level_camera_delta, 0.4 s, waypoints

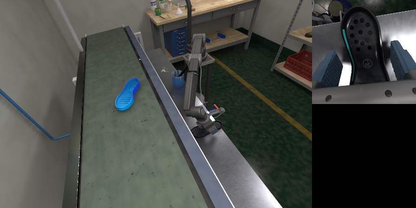R 203 775 562, 45 88 15, 32 0 -95, 79. Camera 802, -10 70 71, 99 14 0

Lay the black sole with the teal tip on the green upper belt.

R500505499
